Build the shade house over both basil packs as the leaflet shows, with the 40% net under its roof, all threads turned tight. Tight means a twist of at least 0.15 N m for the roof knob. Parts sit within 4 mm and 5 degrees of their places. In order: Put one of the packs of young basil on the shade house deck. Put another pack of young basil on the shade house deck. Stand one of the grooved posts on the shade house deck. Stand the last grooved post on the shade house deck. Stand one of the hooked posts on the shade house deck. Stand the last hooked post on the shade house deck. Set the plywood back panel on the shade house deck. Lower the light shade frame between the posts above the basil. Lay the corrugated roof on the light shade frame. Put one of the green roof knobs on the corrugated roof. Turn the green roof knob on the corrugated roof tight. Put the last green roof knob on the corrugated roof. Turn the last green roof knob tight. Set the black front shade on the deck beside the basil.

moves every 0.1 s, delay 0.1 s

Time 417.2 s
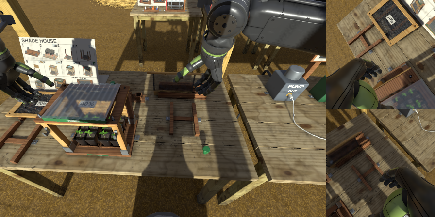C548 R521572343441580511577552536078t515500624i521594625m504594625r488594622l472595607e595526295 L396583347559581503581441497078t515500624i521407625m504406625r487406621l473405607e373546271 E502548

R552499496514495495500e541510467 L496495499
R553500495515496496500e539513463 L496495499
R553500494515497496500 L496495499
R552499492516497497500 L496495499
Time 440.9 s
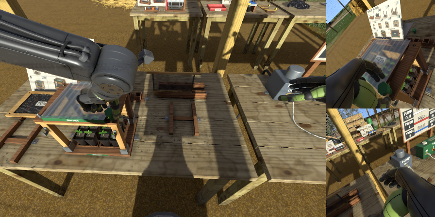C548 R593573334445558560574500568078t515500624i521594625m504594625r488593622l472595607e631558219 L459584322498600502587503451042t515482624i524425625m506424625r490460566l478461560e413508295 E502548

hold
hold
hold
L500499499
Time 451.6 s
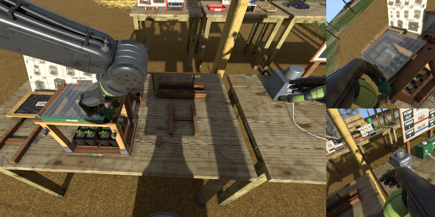C548 R593573334445558560574500568078t515500624i521594625m504594625r488593622l472595607e631558219 L458584322497600502593504464020t515471624i523435625m506437625r490460561l479460555e416505295 E502548

L498500499498551501500t500483495r500499497l500499498
L498501499498551500500e453515478
L499501500498551500500
L500501500498551501500r499499499l500499499
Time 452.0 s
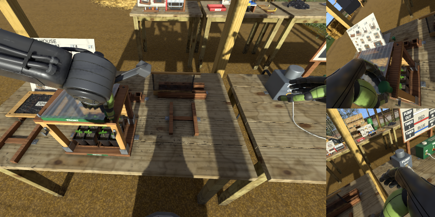C548 R593573334445558560574500568078t515500624i521594625m504594625r488593622l472595607e631558219 L458584323497600502546503411020t516471624i523435625m506438625r490459557l479459552e400508287 E502548

L500501500498550501500e455531469
L500501500498548501500
L499501500498544500500t499483495r500498499l500500499
L499501500498542500500e479523482
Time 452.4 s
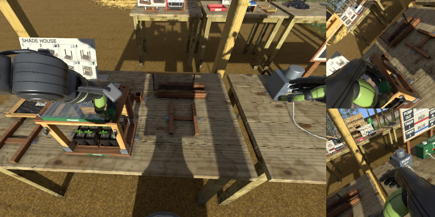C548 R593572334445558560574500568078t515500624i521594625m504594625r488593622l472595607e631558219 L459583323496600502473501404020t516472624i523435625m506438625r490458557l478458552e382520274 E502548

L500501501498541500500
L500501501498540500500e492523500
L500501501498540500500e496528509
L500501500497542500500e501529517
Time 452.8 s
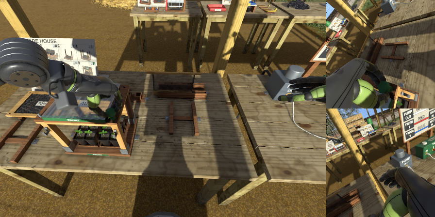C548 R593572334445558560574500568078t515500624i521594625m504594625r488593622l472595607e631558219 L459584324496600503423499437020t515472624i523435625m506438625r490457556l478458551e375530270 E502548

L500501500497544501500
L501501500497548501500
L501501499498551501500m500506498
L501501499497552501500
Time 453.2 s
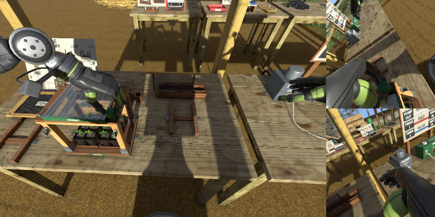C548 R593573334445558560574500568078t515500624i521594625m504594625r488593622l472595607e631558219 L459584324497600503400497497020t515472624i523435625m506438624r490457556l478458551e378538279 E502548

L501500499497551502500e531500537
L501500499497551502500
L501500498498552502500e537495533
L501500498498552502500
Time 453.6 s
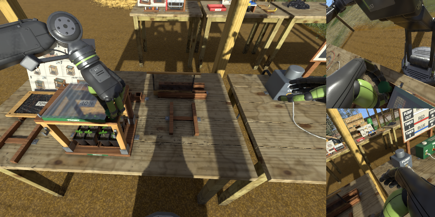C548 R593573334445558560574500568078t515500624i521594625m504594625r488593622l472595607e631558219 L460584324498600503426496568020t515472624i523435625m506438624r490457556l478458551e390539293 E502548

L500499498498552502500e538493526
L500499498498551502500e535489520
L500499497498548503500t498482495m500505499e533478513
L499499498499530502500e522479506
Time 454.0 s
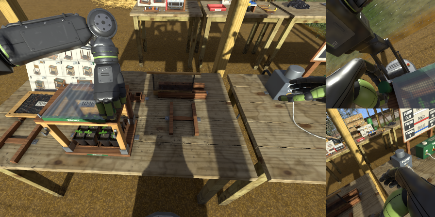C548 R593573334445558560574500568078t515500624i521594625m504594625r488593622l472595607e631558219 L460584323499600502495497600020t515472624i523435625m506438624r490457556l478458551e404536303 E502548

L499499498500511501500
hold
L498500499500500501500
hold
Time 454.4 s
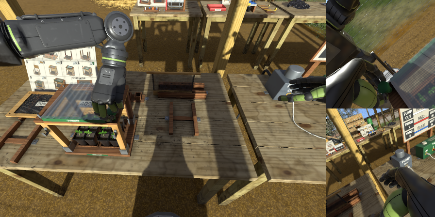C548 R593573334445558560574500568078t515500624i521594625m504594625r488593622l472595607e631558219 L460584323498600502522499598020t514471624i523435625m506437625r490457556l478458551e409531305 E502548

Lt500489497i500506498m500504499
Lt500491498i500505499m500503499
Lt500497500i500502500m500501500
Lt500501500i499499500m500499500
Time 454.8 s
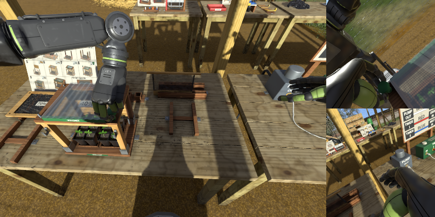C548 R593573334445558560574500568078t515500624i521594625m504594625r488593622l472595607e631558219 L460584323497600502521499598021t513472624i524435625m506437625r490457556l478458551e409531305 E502548

Lt500503500i499497500m500497500
Lt500504500i499495500m500495500
L499499499t501509500i500489500m500488500r500502504l500501504
Lt501507500i500491500m500490500r500501503l500501503
Li501496500m500494500r500502506l501502506
